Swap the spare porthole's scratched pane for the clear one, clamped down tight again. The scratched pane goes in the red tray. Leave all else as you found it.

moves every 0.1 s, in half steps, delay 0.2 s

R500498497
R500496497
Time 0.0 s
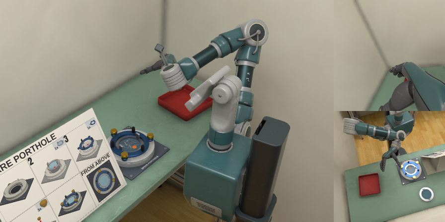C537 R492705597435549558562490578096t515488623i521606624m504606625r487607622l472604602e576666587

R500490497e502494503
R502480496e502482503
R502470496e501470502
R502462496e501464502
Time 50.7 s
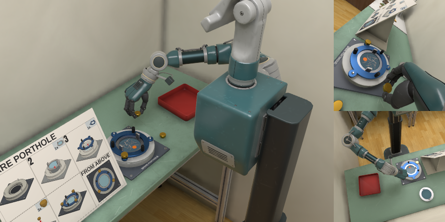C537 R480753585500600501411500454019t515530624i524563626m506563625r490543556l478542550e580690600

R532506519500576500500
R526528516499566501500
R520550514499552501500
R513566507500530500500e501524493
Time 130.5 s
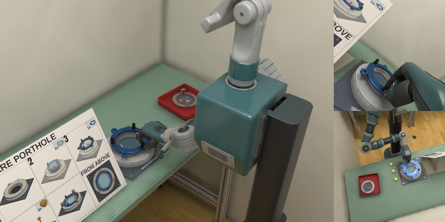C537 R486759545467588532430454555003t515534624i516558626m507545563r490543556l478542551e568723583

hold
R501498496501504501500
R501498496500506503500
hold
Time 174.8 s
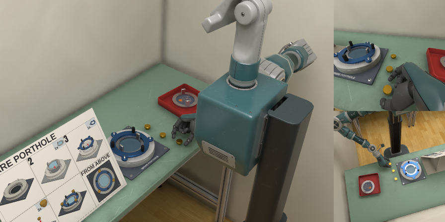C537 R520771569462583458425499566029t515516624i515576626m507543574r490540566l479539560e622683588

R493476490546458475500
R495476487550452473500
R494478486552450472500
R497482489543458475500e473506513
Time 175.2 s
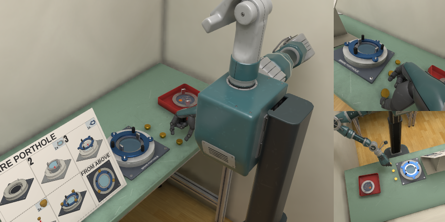C537 R520766569484596478410495543028t515517624i515576626m507543574r490540566l479539560e619682591

R497490492525476485500
hold
hold
R501498499
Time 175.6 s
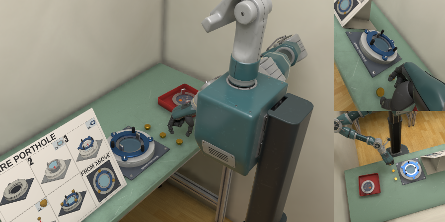C537 R519763568500600500402500519028t515517624i515576626m507543574r490540566l479539560e615683592

Ri500501500m500500501
Rt500495501i501507501m499500509
Rt500485501i504517501m498509529
Rt500477500i507524500m499537546
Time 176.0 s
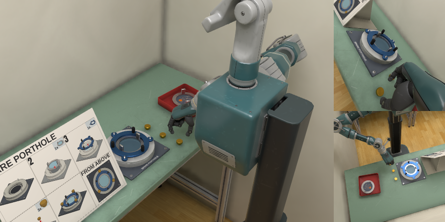C537 R520763568500600500402500519029t515517624i515577626m506543575r490540566l479539560e615683592

Rt501477498i506521498m500559539
Ri505512497m502550518
Rm502528502
hold
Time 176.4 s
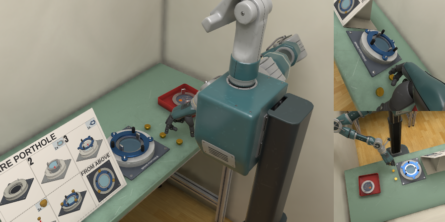C537 R520763568500600500402500519081t515494625i521602625m505578623r490540566l479539560e615683592

hold
Ri500504499
hold
Rt499505501i500501500m500498500
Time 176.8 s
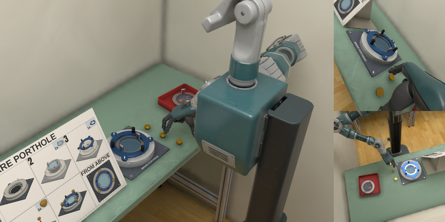C537 R520763568500600500402500519096t516488623i524603625m507606625r490540566l479539560e615683592

Rt499511501i500493501m500493500
Rt500515501i500489501m500487500
Rt500513500i500491500m500487500
Rt500512500i500495498m500488500
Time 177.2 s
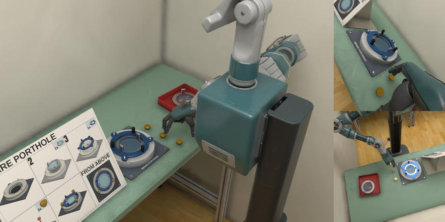C537 R520763568500600500402500519089t515496624i523599626m506601625r490540566l479539560e615683592

Rt500513500i500493499m500488500
Rt500508500i500489500m500488500
Rt500505500i500488500m500488500
Rt500503500i500488500m500495500
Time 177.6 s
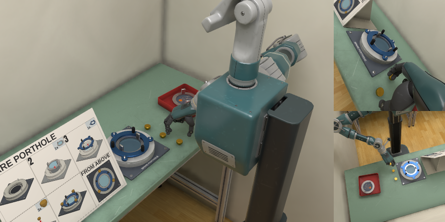C537 R520763568500600500402500519058t515513624i523588625m506584625r490540566l479539560e615683592

Ri500495500m500496500
Rt500503500i500496500
Rt500501500i500499500m500499500
Rt500505499i500496499m500497499r500500499l500500498
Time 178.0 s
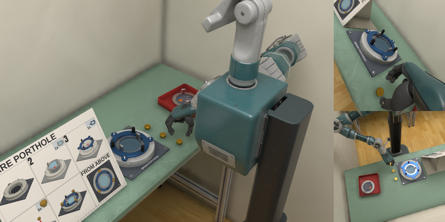C537 R520763568500600500402500519043t515518624i523575625m506574625r490540566l479539560e615683592

Rt500500499i500499500m500500501r500500501l500500499
Rt500501500m500501500r500500501
R501508499l500500501
R503520500
R501526501
R501522501
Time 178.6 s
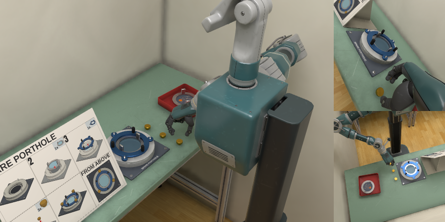C537 R520764568500600500402500519040t515519624i523574625m506575625r490540566l478539559e615684592

R501514501
R501504499
hold
hold
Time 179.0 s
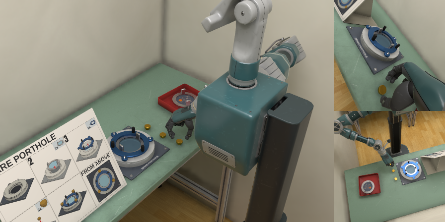C537 R520769569500600500402500519040t515520624i523574625m506575625r490540566l478539560e614685592

R497510497
R497522497
R497526497
R500524497
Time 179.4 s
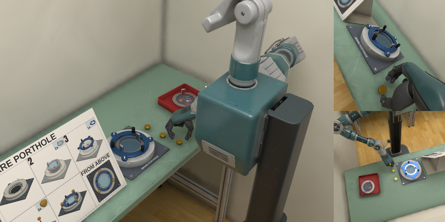C537 R520771569500600500402500519040t515520624i523574625m506575625r490540566l478539560e613686592

R500520497
R500516497
R500508497
hold
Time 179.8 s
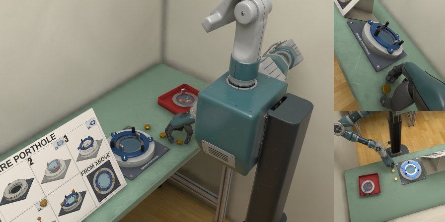C537 R520775569500600500402500519040t515520624i523574625m506575625r490540566l478539560e612689592

hold
Rt500505500i500495500m500496500
hold
Ri500495500m500496500
Rt500504500i500495500m500496500
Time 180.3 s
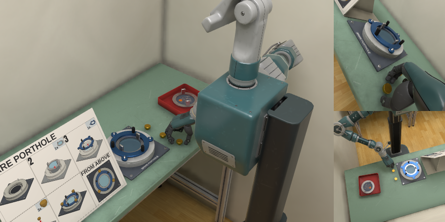C537 R520775569500600500402500519034t515522624i523570625m506572625r490540566l478539560e612689592

Rt500504500i500495500m500496500
Rt500504500i500495500m500496500
Rt500505500i500495500m500496500
Rt500505500i500494500m500496501
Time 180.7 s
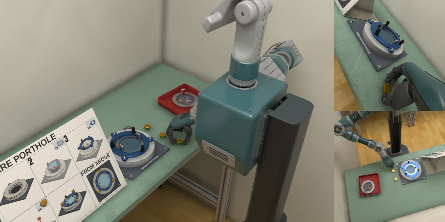C537 R520775569500600500402500519026t515525625i523564626m506567625r490540566l478539560e612689592

Rt500501500i500499500m500496501
Rm500495500
Rm500494499
Rt500503499i500498499m500499499
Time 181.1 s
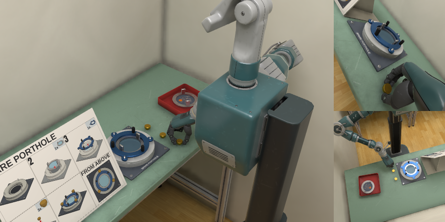C537 R520775569500600500402500519022t515526625i524563626m506563626r490540566l478539560e612689592

Rt500509498i500495499m500498499r500500499l501500499
Rt501514497i499493498m500495498r500500497l501500497
Rt501517496i499492498m499493497
Rr500500497l501500497
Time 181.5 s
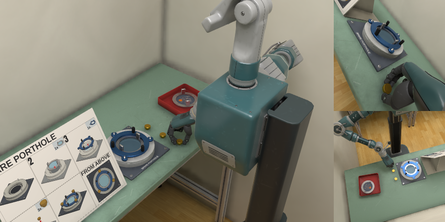C537 R520775569500600500402500519020t515527624i524562626m506561625r490540566l479539559e612689592

R500492497i498492498r500500497l501501497
R500476497503496500500m500493497r500500497
R500452497501490501500i498491497r500500497l500500498
R500428497501486501500t502516496r500500497l500500498
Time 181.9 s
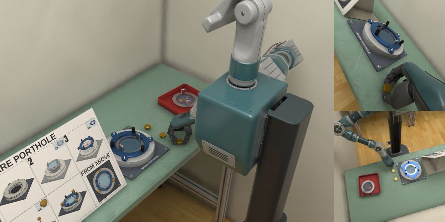C537 R520773569500600500402500518019t514528625i524562626m506561625r490540561l479540555e613688592

R493414493501478501500
R481410485501464501500
R461430471499450501500r500501498l500501499
R441462457500436503500
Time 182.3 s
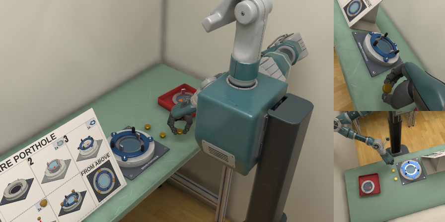C537 R518758568499600501400499502018t514528625i524562626m506561625r490540559l479540553e616680592

R427490449500426503500
R423500448500424503500r499501499l500501499e403534532
R421500446500424503500e392530529
R422500445502424504500
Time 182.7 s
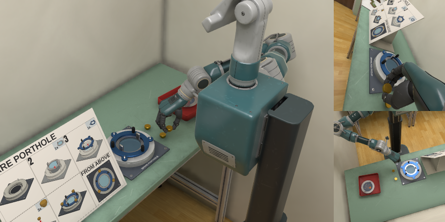C537 R505753559497600500411497455018t514528625i524562626m506561625r490541557l479541552e601685598

R425500445500424503500r500502499
R424498446500424503500
R423496448500424506500
R424498446500424506500
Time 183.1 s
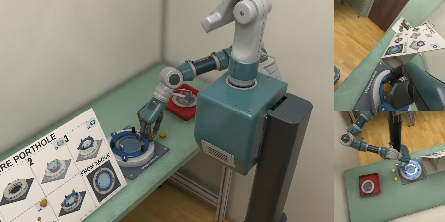C537 R489753549496600498447496416018t514528625i524562626m506561625r490543556l478542551e576692600

R430500449502430504500
R434502453500436503500e378510466
R450510463500448503500
R466520475501464501500
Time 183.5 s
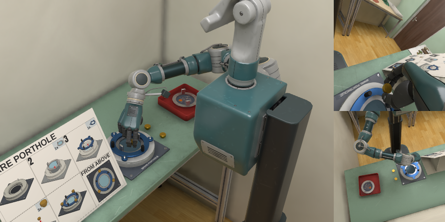C537 R474753539495600494494494400018t514528625i524562626m506561625r490543556l478542551e549697595

R483530486501480501500
R493530493
R500522497
hold
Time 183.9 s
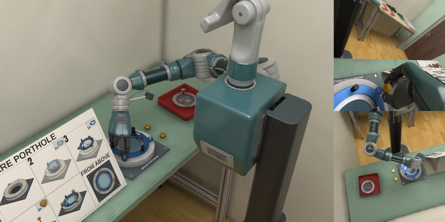C537 R469759535495600493512494401018t514528625i524562626m506561625r490543556l478542551e540699590

hold
hold
R503506494
R504512493
R503516494
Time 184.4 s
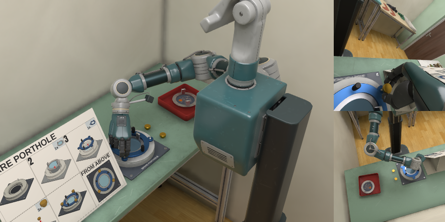C537 R469760535494600494512494401018t514528625i524562626m506561625r490543556l478542551e540700589

R501512496
R500508497
R501506496500504500500t503516495m500494498
R501502496499526499500
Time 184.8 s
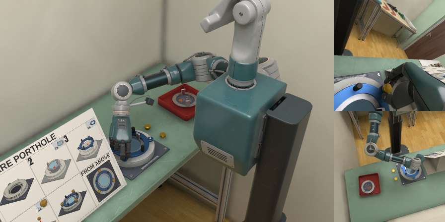C537 R469763535494600494512494401018t514528625i524561626m506560625r490543556l478542551e540701589

R501502496496554496500e541502518
R501502499494578494500
R501502499494592494500
R503502497494594494500
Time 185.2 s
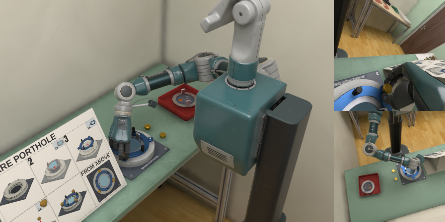C537 R469763535495600494487493401018t514528624i524561626m506560625r490543556l478542551e547701592

R503500497493588496500e555506512
R503502494497584494500t505515496e552542492
R503502491503582491500e546580469
R503502494504584490500e539600448
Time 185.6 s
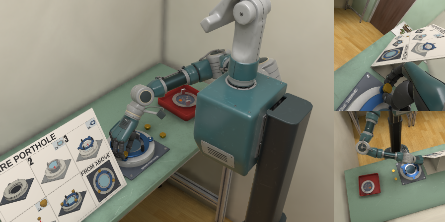C537 R469763535495600494436492423018t513528624i524561626m506561626r490543556l478542551e556701595

R503502494500590494500
R504502496496598499500
R504502496493602499500
R504502496492600500500t506515496i498491497
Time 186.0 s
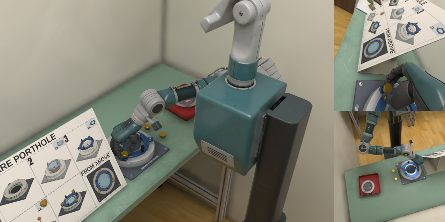C537 R469763535498600497402497480018t513528624i524561626m506561626r490543556l478542551e565721584

R504502496493590499500
R503500494493572499500
R503496494496542499500
R503490494
